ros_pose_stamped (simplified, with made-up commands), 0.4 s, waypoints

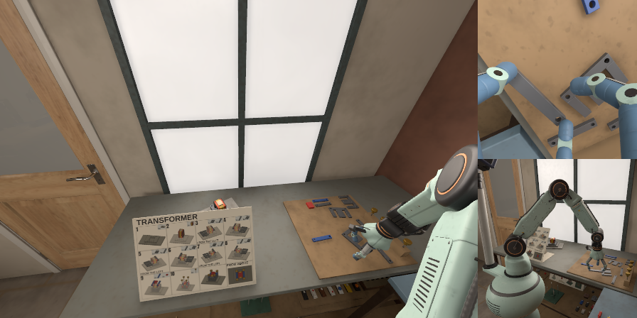R 356 -352 72, 20 3 -98, 60 -79 10, 69, tips 0 -54 146, 20 12 142, -36 34 146. Base. Camera 56 198 734, 84 -11 -53, -13 -99 0
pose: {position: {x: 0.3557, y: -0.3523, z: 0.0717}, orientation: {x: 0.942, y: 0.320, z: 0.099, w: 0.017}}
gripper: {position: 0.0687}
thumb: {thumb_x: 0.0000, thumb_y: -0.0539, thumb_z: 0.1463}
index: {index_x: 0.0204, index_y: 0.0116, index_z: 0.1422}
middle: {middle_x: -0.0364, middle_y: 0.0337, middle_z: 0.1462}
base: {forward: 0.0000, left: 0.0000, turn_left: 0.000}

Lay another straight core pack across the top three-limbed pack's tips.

pose: {position: {x: 0.4364, y: -0.2270, z: 0.0849}, orientation: {x: 0.982, y: 0.169, z: 0.084, w: 0.027}}
gripper: {position: 0.0536}
thumb: {thumb_x: 0.0000, thumb_y: -0.0372, thumb_z: 0.1447}
index: {index_x: 0.0199, index_y: 0.0119, index_z: 0.1414}
middle: {middle_x: -0.0220, middle_y: 0.0124, middle_z: 0.1418}
base: {forward: 0.0000, left: 0.0001, turn_left: 0.000}
